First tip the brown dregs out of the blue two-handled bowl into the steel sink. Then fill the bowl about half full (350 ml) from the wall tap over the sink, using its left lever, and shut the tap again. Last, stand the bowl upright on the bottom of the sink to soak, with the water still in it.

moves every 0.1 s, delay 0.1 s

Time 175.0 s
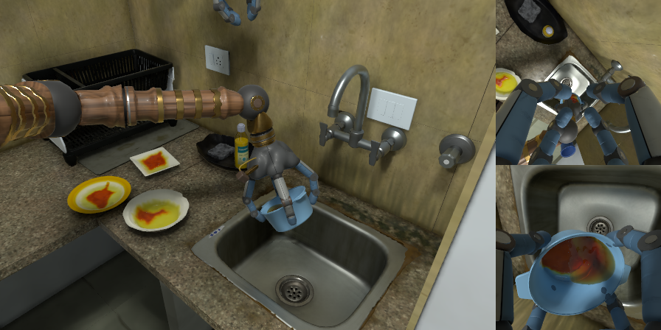C533 R524651428534591475491530595117t500433678i566500678m499569679r432499679e407572401 L496549497531595505561476576038t500530678i527500677m500473677r473500677e371490480

R512504486489500485500 L527522480
R509504490489500484500t500508499r522506496 L529524479
R507504493489500485500 L529525478
R507504493489500485500 L529525478
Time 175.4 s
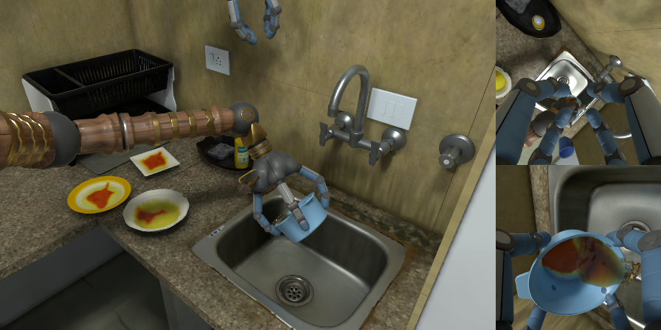C533 R531653421553575461500546589117t500433678i566500678m499569679r433499679e405585394 L508559490531595504561477576043t500532679i531500679m500469679r469500679e382495478

R508504493489500485500 L530524478
R507505492489500485500 L530525477
R507505492489500485500 L530525478
R508505492489500486500 L529524479
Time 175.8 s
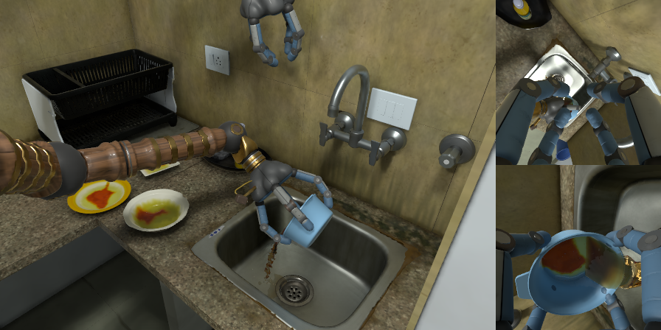C533 R535654419568554449512560579117t500433678i566500678m500569679r433500679e409597387 L521571481531595504561477576043t500532679i531500679m500469679r469500679e395501473

R509505492489499486500i484506497m499477496r523506496 L527524481
R508505493490499485500 L525524482
R507504493490500486500 L521523485
R506503493491500488500t499507499r522506496 L518522488
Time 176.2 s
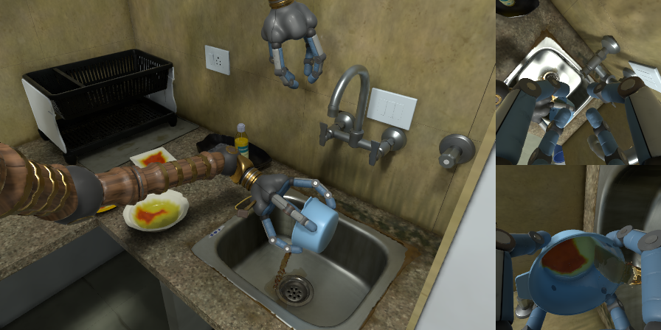C533 R539656416577528443526568569117t500433678i566500678m500569679r433500679e417605381 L533582473531595504561477576043t500532679i531500679m500469679r469500679e407509466

R505503493493500491500t499507499 L515521492
R503502495495500493500t499507499i484507497 L512518493
R501500497497500496500t499507499 L508514495
Rt499507499i484507498 L505509496
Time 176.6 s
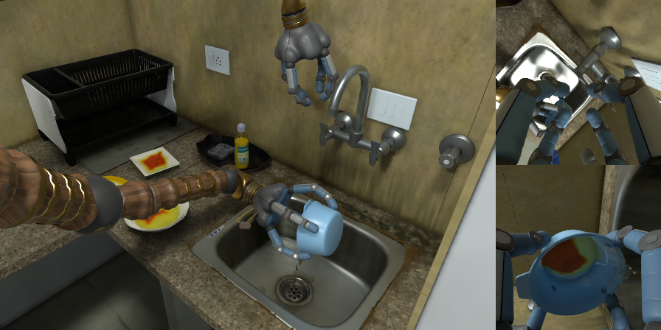C533 R541657414580510440537570561117t500433678i566501678m500569679r433500679e427608378 L541591470531595504561477576043t500532679i531500679m500469679r469500679e414515461

Rt499507499i484506498r523507496 L502505497
Rt499507499
hold
Rt499507499
